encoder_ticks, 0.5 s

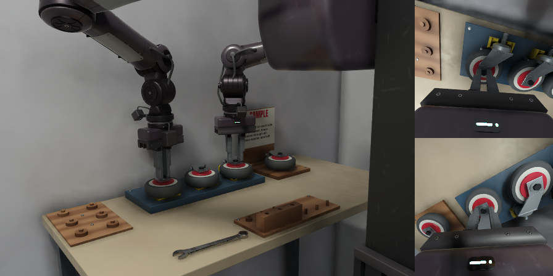R joints 71 13 -91 68 -78 -16 156, 508 -38 920, 0 0 -100, 22 98 0, 22. L joints 80 41 -106 93 -68 -9 -21, 467 200 920, 0 0 -100, 31 -95 0, 11. Torso joints 860. Base. Camera -447 506 1202, 88 -42 -20, -44 -90 -3
2856,2198,1016,2827,1160,1871,3828,22,2956,2520,845,3109,1275,1944,1813,11,860,0,0,2048

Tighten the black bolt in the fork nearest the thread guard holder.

2864,2201,1022,2840,1147,1873,3838,19,3048,2494,714,3124,1348,2001,1090,0,859,0,0,2048
